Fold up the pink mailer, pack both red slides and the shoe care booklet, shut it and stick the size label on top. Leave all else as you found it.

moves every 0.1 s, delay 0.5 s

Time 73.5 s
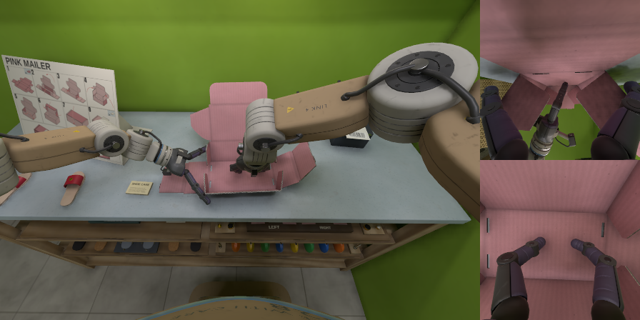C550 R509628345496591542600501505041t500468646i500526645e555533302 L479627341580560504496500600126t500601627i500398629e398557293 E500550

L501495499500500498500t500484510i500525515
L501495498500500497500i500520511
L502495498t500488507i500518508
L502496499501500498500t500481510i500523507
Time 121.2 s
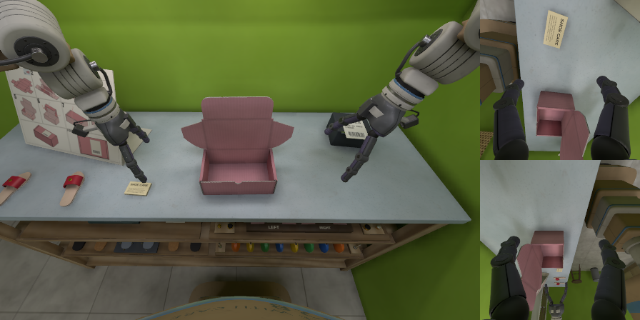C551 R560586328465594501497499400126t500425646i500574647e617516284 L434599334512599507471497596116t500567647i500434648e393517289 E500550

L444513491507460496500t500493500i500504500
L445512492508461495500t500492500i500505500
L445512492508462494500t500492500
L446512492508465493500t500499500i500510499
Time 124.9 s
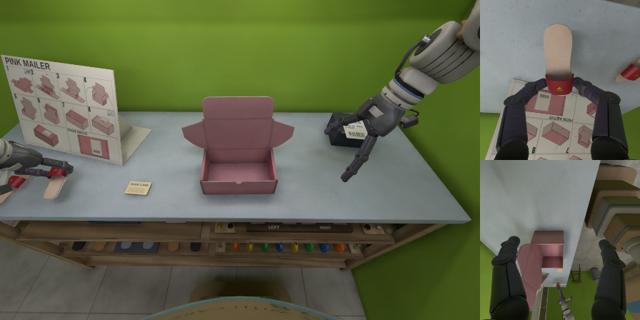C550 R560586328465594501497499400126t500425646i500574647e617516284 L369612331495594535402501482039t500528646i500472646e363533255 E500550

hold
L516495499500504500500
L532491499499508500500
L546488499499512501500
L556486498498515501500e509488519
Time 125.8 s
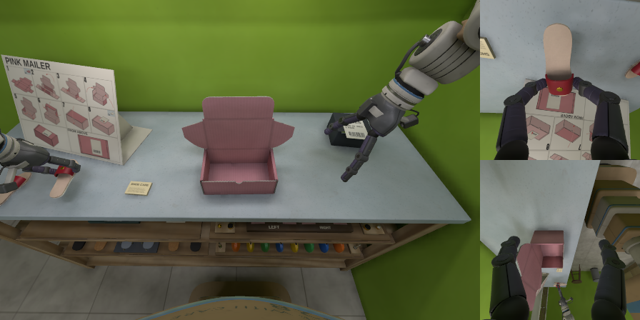C550 R560586328466594501497500400126t500425646i500574647e617516284 L378609331497594534401501490039t500528646i500472646e363533256 E500550

L562492502499516499500
L561495504499516499500
L562497504500517499500
L561498504501516499500e536493531
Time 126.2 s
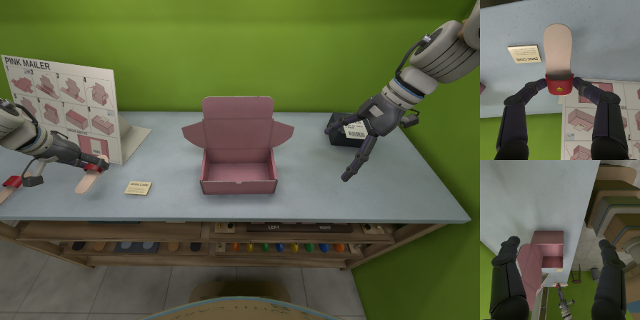C550 R560586328465594501497500400126t500425646i500574647e617516284 L403604331503594533401499512039t500528646i500472646e368527265 E500550

L561498505501516499500
L561497505501516499500
L560497505501516499500
L560498504502516499500
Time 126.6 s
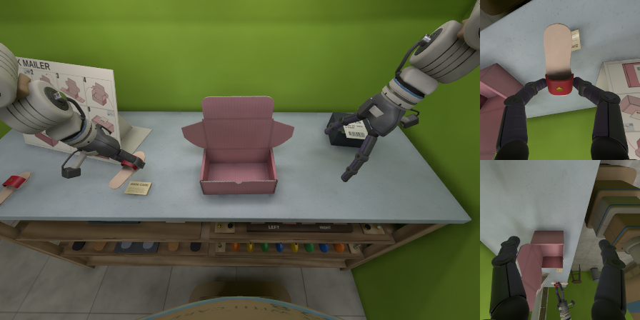C550 R560586328466594501497500400126t500425646i500574647e617516284 L429601332511595530407500536039t500528646i500472646e378523279 E500550

L562498504502514499500
L562497505502511499500e550499516
L561497505502507499500e554498512
L560499505
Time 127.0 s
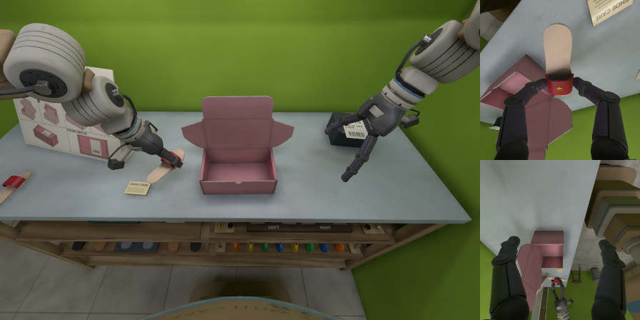C550 R560586328465594501497500400126t500425646i500574647e617516284 L455601335519594527417500557039t500528646i500472646e394521291 E500550

L560504507
L555511508
L542527509
L525541508501499499500
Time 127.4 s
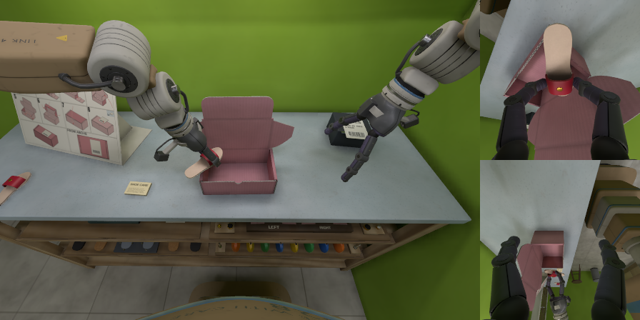C551 R560586328465594501497500400126t500425646i500574647e617516284 L482601337524594525430499571039t500528646i500472646e414521300 E500550

L510543505
L501537502
L497526500
L498519499
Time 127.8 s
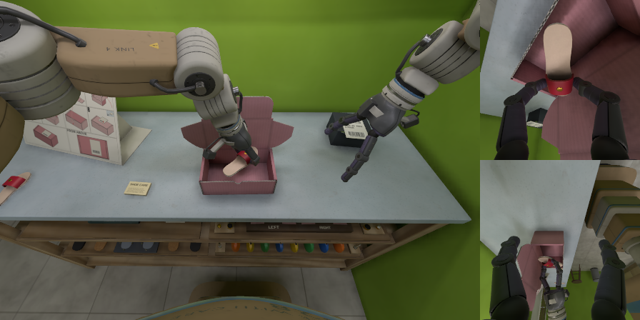C550 R560586328465594501497500400126t500425646i500574647e616516284 L507605340525594524431499572039t500528646i500472646e439523302 E500550

L498511499
L498505499
hold
hold
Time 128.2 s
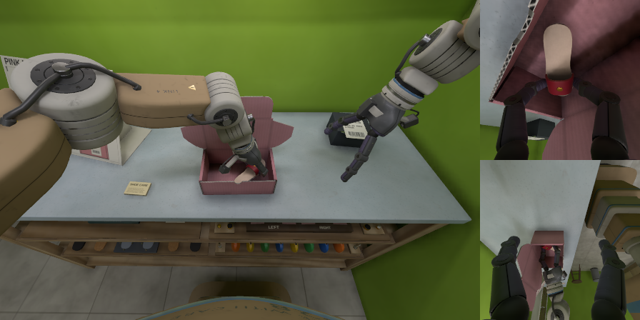C551 R560586328465594501497500400126t500425646i500574647e616516284 L512622342525594525430500572039t500528646i500472646e448536301 E500550

L498500499t500490497i500516496
Lt500496499i500505499
Lt500501500i500499500
Lt500503500i500497500
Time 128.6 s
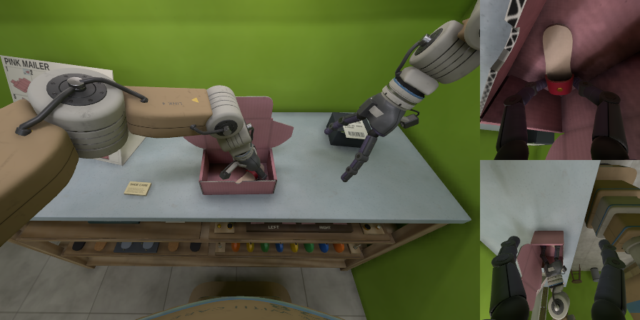C550 R560586328465594501497500400126t500425646i500574647e616516284 L512626343525593525430499572039t500528646i500472646e449540301 E500550

Lt500505500i500495500
Lt500509500i500491500
Lt500507500i500491500
Lt500504500i500492500
Li500494500
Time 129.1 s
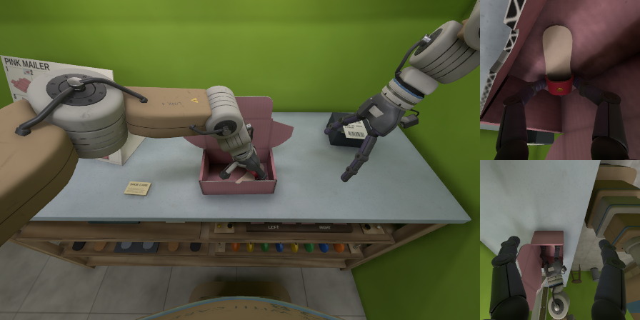C550 R560586328465594501497500400126t500425646i500574647e616516284 L511627343525593525430500572042t500529646i500471646e449540301 E500550

hold
Li500498500
L499497499i500502500
L499494498i500503500
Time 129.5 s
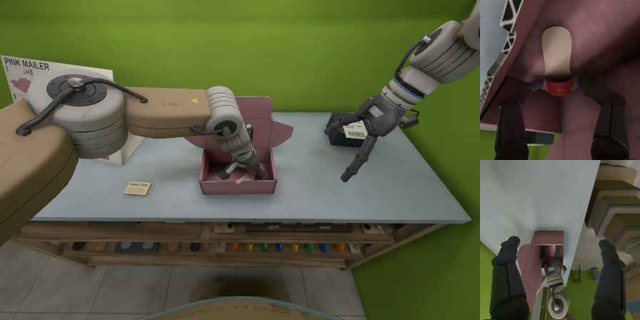C550 R560586328465594501497499400126t500425646i500574647e616516284 L511627343525593525430499571057t500537646i500463646e449540301 E500550

L499486498
L498477497i500502500e498484500
L497466496e496476501
L496462495
L497473496
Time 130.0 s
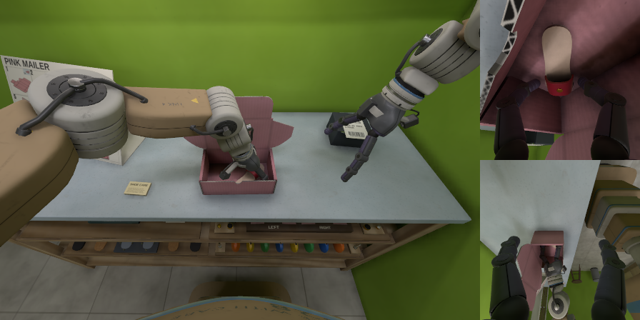C550 R560586328465594501497500400126t500425646i500574647e616516284 L511627343525593525430499571061t500538646i500459646e449540301 E500550

L498489498
Li500501500
L499499499
hold
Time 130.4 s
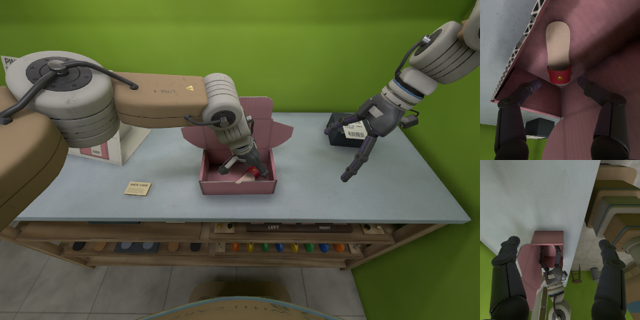C551 R560586328465594501497499400126t500425646i500574647e616516284 L511618342525593526430499571059t500538646i500462646e447534301 E500550

hold
L498499498
L497500498
hold
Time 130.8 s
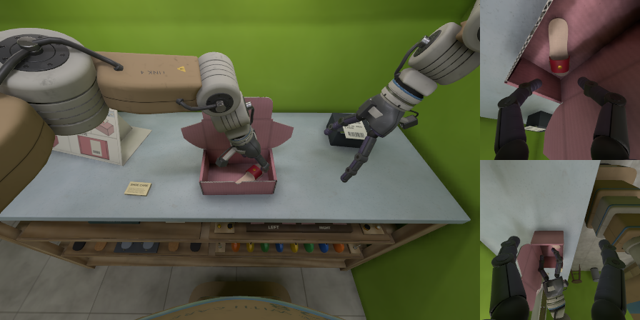C550 R560587328465594501497499400126t500425646i500574647e616516284 L511612342525593526430499571059t500538646i500462646e446529301 E500550

L498499499
hold
hold
L489485493t500507500i500493500
L477473487
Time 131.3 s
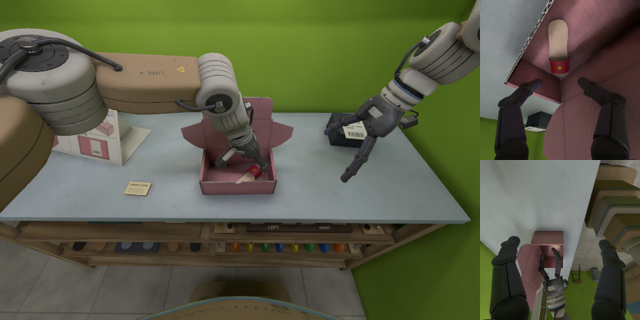C550 R560587328465594501497500400126t500425646i500574647e616516284 L510612341525593525430499571058t500538646i500463646e445529302 E500550

L458474486
L442482488
L433490492e437492494
L429495494e436494488
L429499494500496500500
L428500494501493500500
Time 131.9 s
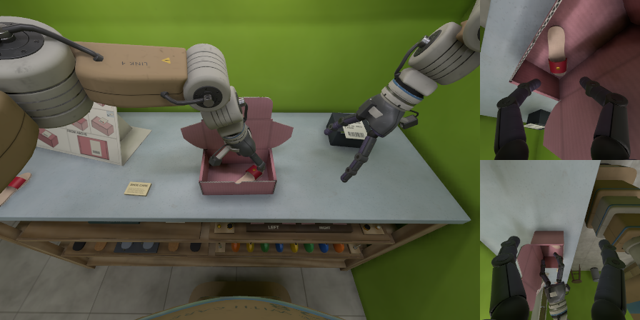C551 R560587328465594501497499400126t500425646i500574647e616516284 L506607339525593526430499571067t500542646i500459646e439526302 E500550

L429503494501491500500
L429504494501490500500
L429505493502490500500e450509464
L429506493502490500500e453509459
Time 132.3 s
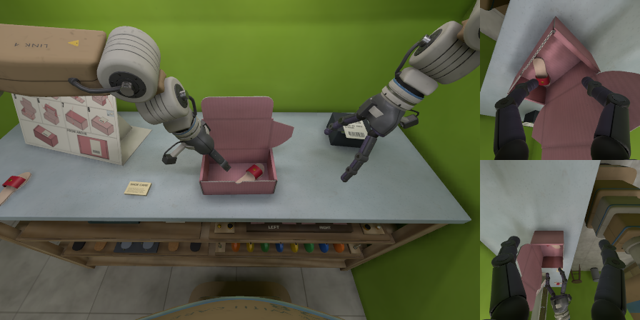C550 R560586328465594501497499400126t500425646i500574647e617516284 L480601336525593526430499571071t500544646i500456646e413521299 E500550

L430507493502490500500e459511457
L433506493502490499500e465514456
L432506494503490499500e470513454
L431506494503490499500
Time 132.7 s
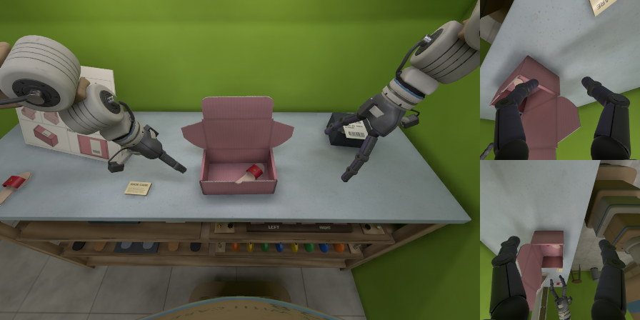C550 R560586328465594501497500400126t500425646i500574647e617516284 L450603334523592531422498562071t500544646i500456646e388524288 E500550

L431506494503490499500
L432506493503491499500
L432507493503491499500
L432506494503490499500
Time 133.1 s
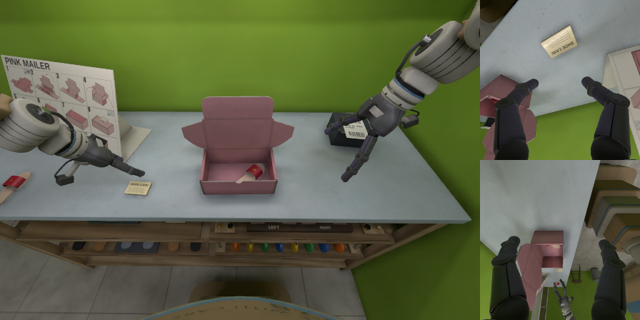C550 R560586328465594501497499400126t500425646i500574647e617516284 L420606331519591537413498550071t500544646i500456646e369529269 E500550

L433505494503490499500
L432505494503490499500
L431506494504490499500
L431506494504490499500
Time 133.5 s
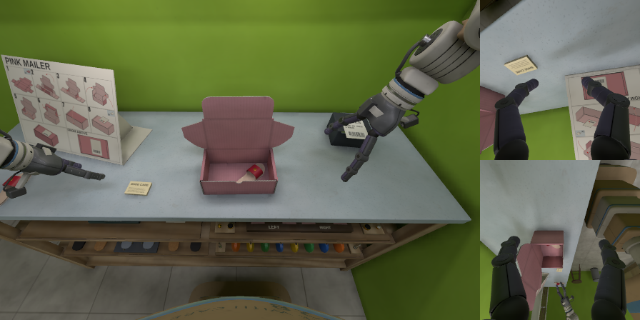C550 R560586328465594501497500400126t500425646i500574647e617516284 L391609329516589543407498537071t500544646i500456646e361535249 E500550

L434506494503493499500
L436505494502495499500
L449503496
L465502498e508501531
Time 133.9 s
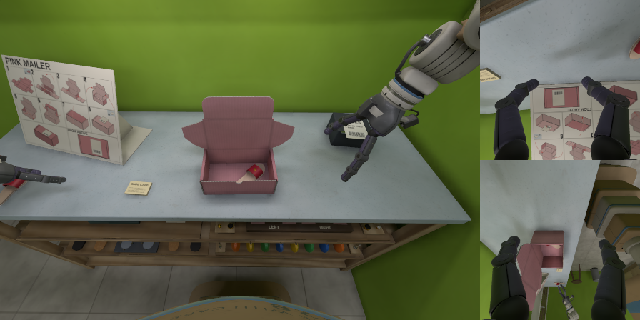C550 R560586328465594501497500400126t500425646i500574647e617516284 L361612327512587549403500524072t500544646i500456646e359538240 E500550

L483500500e505500519
L495497500e502500507
Le501501503
L502498499
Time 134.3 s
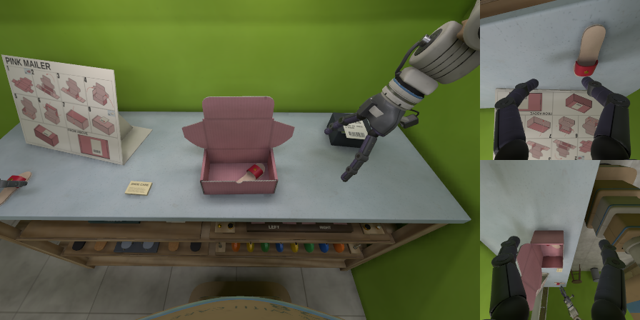C550 R560586328465594501497500400126t500425646i500574647e617516284 L332616325509584553401502514072t500544646i500456646e360539245 E500550

hold
L502499501t500494500i500506500
L501509508500499501500t500488500i500512500
L500520515500498501500t500488500i500512500
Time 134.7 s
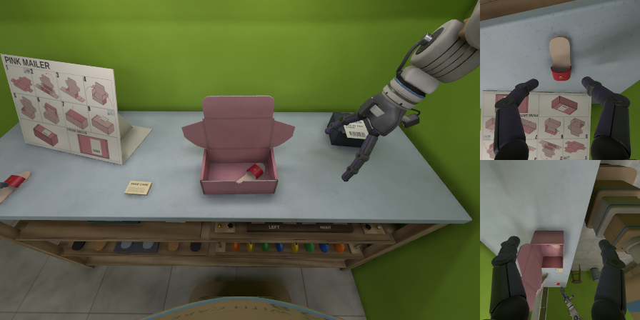C550 R560585328466594501497500400126t500425646i500574647e617516284 L322616324508584553401501513072t500544646i500456646e362539253 E500550

L501526517t500488500i500512500e517527531
L502524516t500488500i500512500e521533532
L503518510t500498500i500502500e519533523
L503511505t500496498i500508498
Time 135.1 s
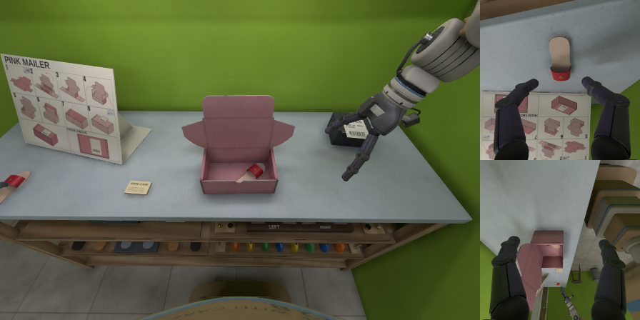C550 R560585328466594501497500400126t500425646i500574647e617516284 L322616324508584554401501513070t500543646i500457646e362539253 E500550

L504506503t500495498i500513497
L503506502t500497499i500510498
Li500509499
L503505501t500496500
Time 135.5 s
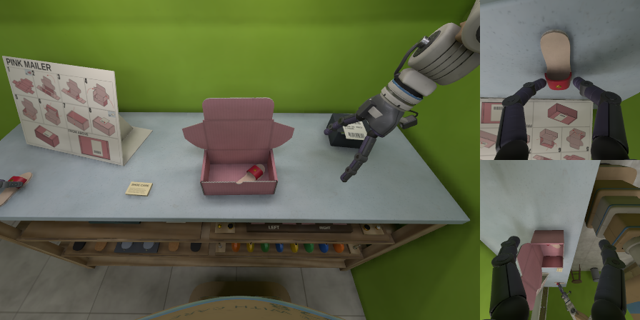C550 R560587328465594501497500400126t500425646i500574647e617517284 L321628331507584553401501512040t500528646i500471647e368551264 E500550

L503502501
L502498501
L502488498
L502475494
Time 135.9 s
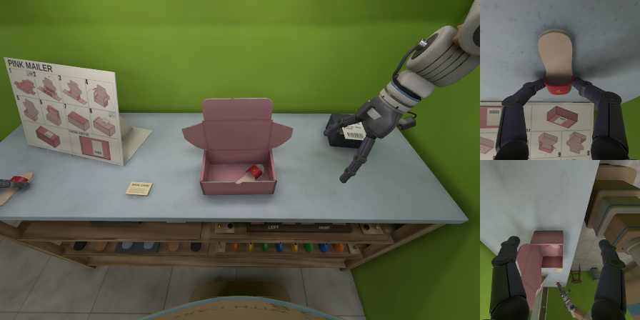C550 R560588329465594501497500400126t500425646i500574647e616517285 L321630334506584554401500511040t500527645i500470646e370557268 E500550

L501462489t500494499i500509498
L501458486t500492498i500510498
L502471489t500491498i500512498
Lt500491498i500513497
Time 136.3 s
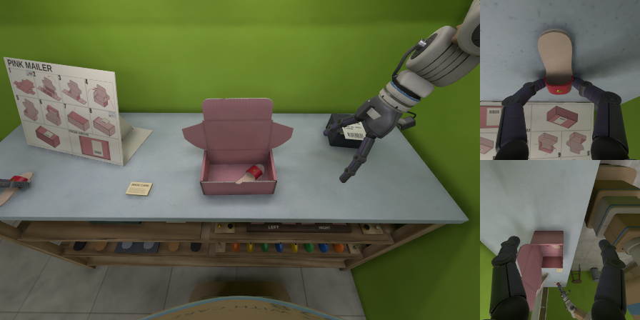C550 R560588329465594501497499400126t500425646i500574647e617517285 L321629334506584554401500511041t500527645i500470646e370555267 E500550

Lt500490497i500515496
Lt500489497i500517496
hold
Lt500487497i500519495
